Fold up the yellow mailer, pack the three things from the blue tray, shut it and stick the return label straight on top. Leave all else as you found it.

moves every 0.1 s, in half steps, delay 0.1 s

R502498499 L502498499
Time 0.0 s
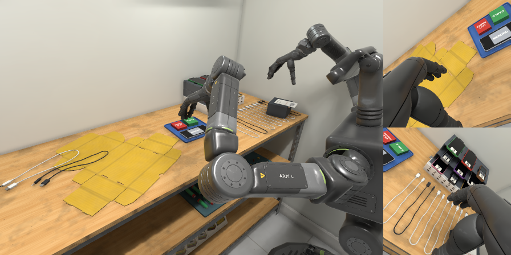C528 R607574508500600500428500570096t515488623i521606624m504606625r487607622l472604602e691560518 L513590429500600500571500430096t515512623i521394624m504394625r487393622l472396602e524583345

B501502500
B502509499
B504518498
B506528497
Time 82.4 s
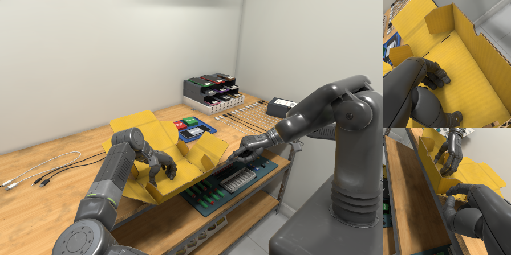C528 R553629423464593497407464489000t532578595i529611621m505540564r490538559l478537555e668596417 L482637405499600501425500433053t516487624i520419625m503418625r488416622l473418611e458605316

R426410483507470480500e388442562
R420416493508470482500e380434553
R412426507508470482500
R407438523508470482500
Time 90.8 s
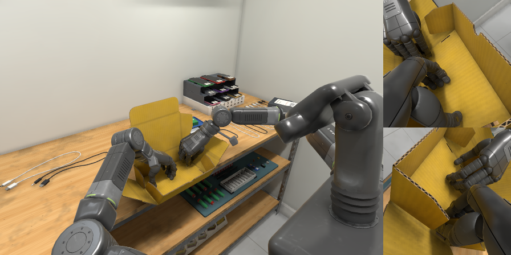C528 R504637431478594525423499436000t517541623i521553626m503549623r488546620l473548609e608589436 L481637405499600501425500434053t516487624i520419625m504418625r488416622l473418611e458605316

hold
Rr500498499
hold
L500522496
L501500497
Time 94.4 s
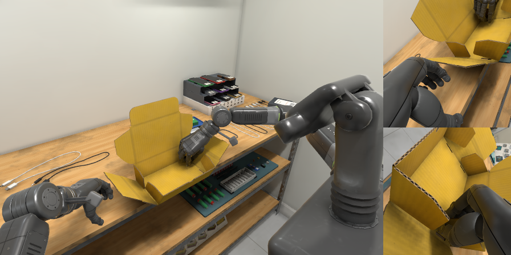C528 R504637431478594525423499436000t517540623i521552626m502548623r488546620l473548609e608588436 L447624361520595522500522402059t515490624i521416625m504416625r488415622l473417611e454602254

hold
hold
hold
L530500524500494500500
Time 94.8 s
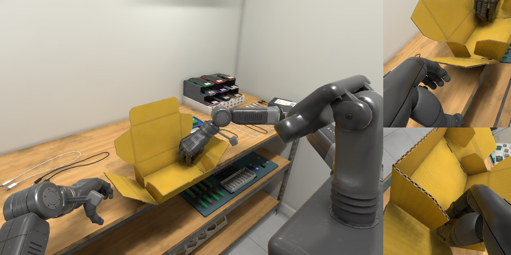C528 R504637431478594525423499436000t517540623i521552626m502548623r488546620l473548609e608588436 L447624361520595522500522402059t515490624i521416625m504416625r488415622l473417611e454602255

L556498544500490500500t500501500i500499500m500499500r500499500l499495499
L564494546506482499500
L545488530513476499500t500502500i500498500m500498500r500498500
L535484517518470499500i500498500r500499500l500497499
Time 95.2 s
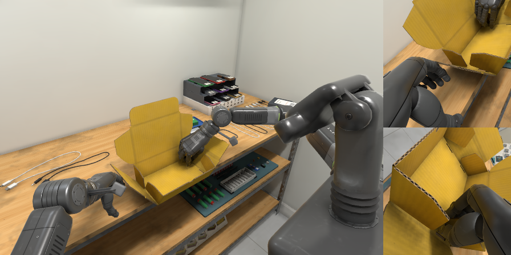C528 R504637431478594525423499436000t517540623i521552626m502548623r488545620l473548609e608588436 L456624368519595525508524403061t515491624i521415625m504415625r488414622l472413610e453602257

L530484513520470498500t500502500i500498500m500498500r500498500
L535486517518468499500t500504500i500497500m500497500r500497500l500497499
L542490520515466498500t500502500i500498500m500498500r500498500l500498499
L545492522516464500500t500505500i500495500m500495500r500496500l500495498
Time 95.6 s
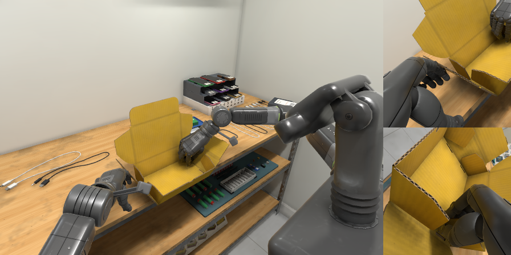C528 R503637431478594525423499436000t517540623i521552626m502548623r488545620l473548609e608588436 L462621371512591540527535410067t515494624i521412625m504412625r488412622l473411609e454601254

L544492521516464500500t500502500i500497500m500498500r500498500l500497499
L544496523513462502500t500506500i500493500m500495500r500495500l499493497
L543498526508458502500t500502500i500496500m500498500r500498500l499496499
L545502530506456503500t500506500i500492500m500494500r500494500l499494497
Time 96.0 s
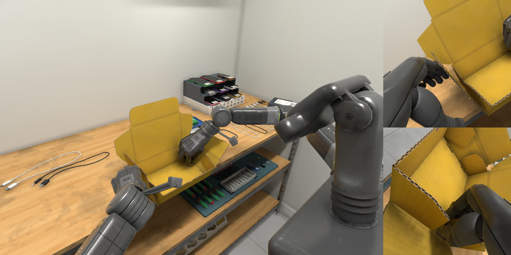C528 R504637431478594525423499436000t517540623i521552626m502548623r488545620l473548609e608588436 L470619375501587549547543423076t515498624i521407625m504408626r488407622l473408608e453604259

L544504528505458504500t500503500m500497500r500497500l500496498e486518619
L536506523506466510500t500506500i501492499m500494500r500494500l500495498
L527508519508472518500t500503500m500497500r500497500l500499500
L522512518509478523500t500504500i501494499m500495500r500495500l500497499
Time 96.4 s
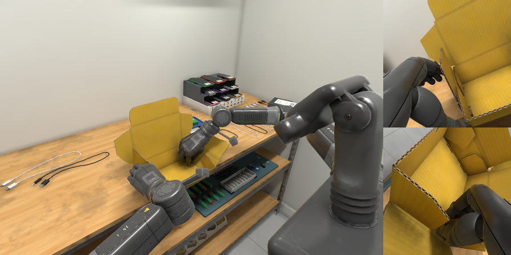C528 R504637431478594525423499436000t517540623i521552626m502548623r488545620l473548609e608588436 L478620380484584552563549439089t515504624i521398625m504402626r488402622l472402605e450608278

L519514517506482522500t500501500i501499500m500499500r500499500l500499500
L513510515501492518500t500499500i501501500
L505504513497500511500t500497500i501504501m500502500r500502500l500502501
L501500509493508508500t500498500i500504501m500500499r500503500
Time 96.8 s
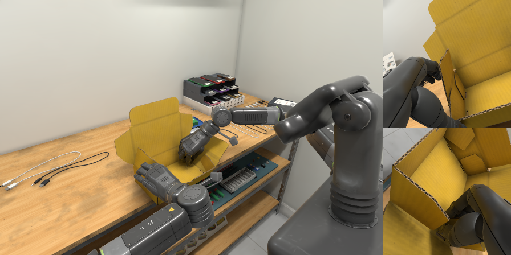C528 R504637431478594525423499436000t517540623i521552626m502548623r488545620l473548609e608588436 L480621382469579553562559448093t515506624i521396624m504400626r488400622l472401605e452612292

L501500509492510507500t501482502i500511503m500504500r500505500l500503501
L501500509492510507500t502463500i500520503m501509500
L499500510493510504500t503449494i500529503m501513500r500502500
L501500509493510504500
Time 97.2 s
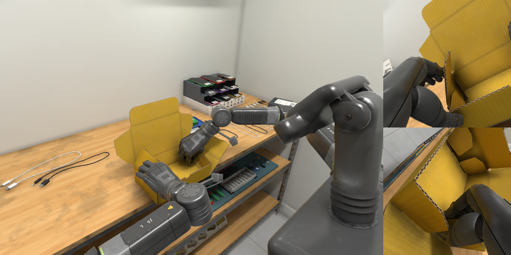C528 R504637431478594525423499436000t517540623i521552626m502548623r488545620l473548609e608588436 L481621384468580551556560443072t515491626i519403626m504405625r488405622l472404606e451611292

L499500510491510505500t503466486i501528495m500520497r500503500l500502501
L501502513488512507500t502484492m500516498r500509500l500507503
L502506515485514506500t501496497i501510497m500510499r500511500l500509503
L502508515482514506500t499509503i501500499m500499501r500507500e498478501
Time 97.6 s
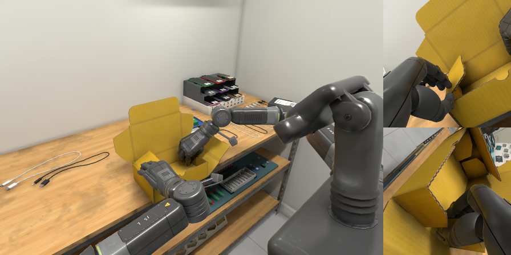C528 R503637431478594525423499436000t518540623i521552626m502548623r488545619l473548609e607588436 L481621385468582548549558435012t517457619i519431625m504428623r488411622l472409608e451609292

L499508514480514505500t499514504m500499501r500510500l500508501
L499508514478514506500t499525505i501489501m500493502r500505500l500503500
L501514513478514506500t500521505i501495501m500499501r500508500l500508499
L503520512475514505500t501529505i501491501m500495501r500499500l500500499
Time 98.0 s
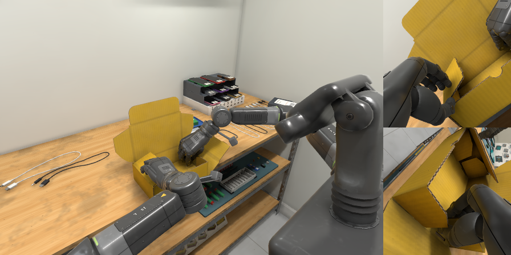C528 R503637431478594525423499436000t518540623i521552626m502548623r488545619l473548609e607588436 L482620387469585542540552424025t514464620i520425625m504424625r488421622l472417610e451604292

L503526512472514507500t501528504i501497500m500501500r500502500l500503500
L505532513467514507500t503537503i501492500m500495500r500495500l500496500
L505538513467514507500i501499500m499500500r500501500l500501500
L503542510466510506500t506543501i501494500m500495500r500495500l501495500
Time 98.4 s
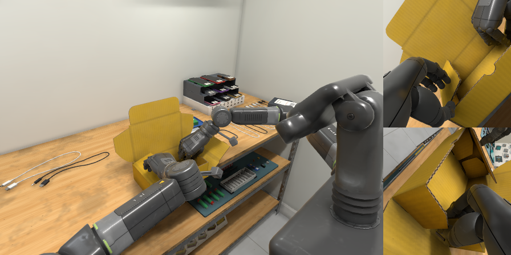C528 R503637431478594525423499436000t518540623i521552626m502548623r488545619l473548609e607588436 L482620388467589533532543415032t512468621i521420625m504422625r488421622l472420609e451600295

L497546506466506506500t508542500i501499500m500499500r500499500l500499500
L493552504466504506500t511549497i501493500m500494500r500493500l500493500
L488558503469502506500t511546495i501494500m500495500l501497500
L487558498477502504500t511544495m500495500l501498500
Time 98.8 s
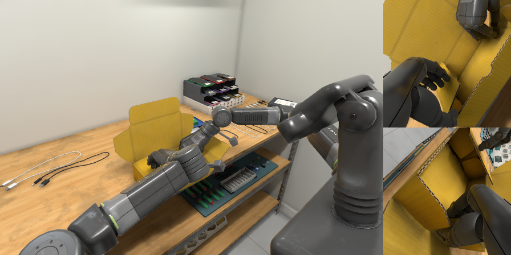C528 R503637431477594525423498436000t518540623i521553626m502548623r488545619l473548609e607588436 L484619390463592516524526407052t511482623i521413625m504417625r488416622l472413609e452595302

L486558492487500501500t509530498i500498500m500498500l500499500
Lt498473503i499510500m500502500
Lt497447502i499519499m500507499
Lt500437491i499526497m500513498
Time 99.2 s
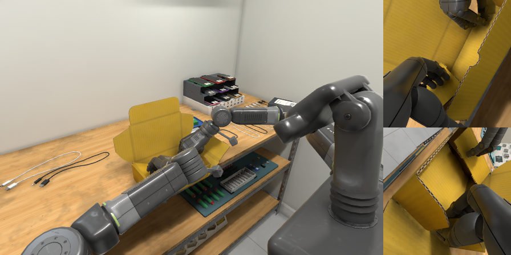C528 R503637431478594525423499436000t518540623i521552626m502548623r488545619l473548609e608588436 L483626389462592509524519405083t520511623i521412625m504414625r488413622l472411609e453596304

L497504499t502453486i499521496
Lt501470488i500518496m500518498r500512500l500512500
L493500504501502497500t500484493i500511497
L486500504499512494500t499504502i500495502m500501501r500505500l500503500
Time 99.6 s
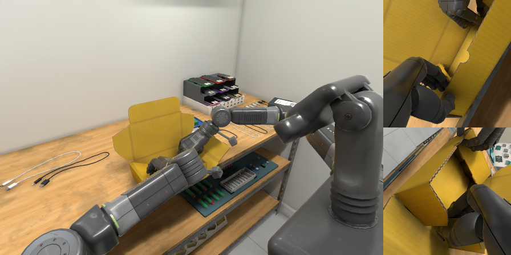C528 R503637431478594525423499436000t518540623i521553626m502548623r488545619l473548609e607588436 L483627388462592509524519405006t518457618i520441621m504430623r488420622l472419610e453596303

L478502501498520489500t498515505i500488504m500497502r500503500l500501499e489500453
L472502500497526488500t497528505i501479503m500487502r500495500l500495499
L471504498496528486500t496519504i501492502m500494503r500503500l500504499
L473504497496528486500t498519501i500492500m500489502r500497500l500498500
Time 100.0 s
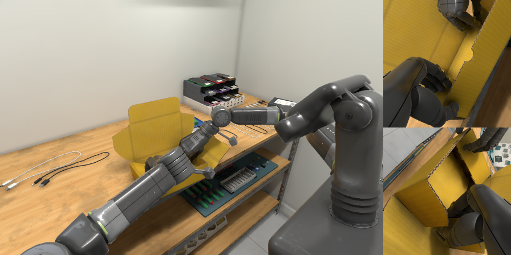C528 R503637431478594525423498436000t518540623i521553626m502548623r488545619l473548609e607588436 L480626389469594513511517402036t516477624i521426625m504427624r488422622l472420609e451596297

L476504498499526487500t499506500i500499500m500494502r500501500l500501500
L480504502502524487500t500506500i500493500m499488501r500493500l500493500
L484504505502524487500t501500500i500497500m499494500r499496500l500497500
L485504506500522488500t500505500i500492500m500494499r499490500l500492500
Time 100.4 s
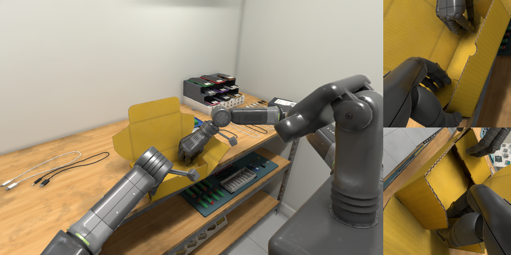C528 R503637431478594525423498436000t518540623i521553626m502548623r488545619l473548609e607588436 L477627389479596518495517402055t515488624i521420625m504416626r488419622l472417609e450598289

L486504508501524490500t500502500i500496500m500500499r499494500l500497500
R507536496499498494500 L484504509503524489500
L486502508503524489500t499498500i500502500m500504500r500503500l501503500
L486502508503524489500t498488500i500505500m500502501r500507500l500505500
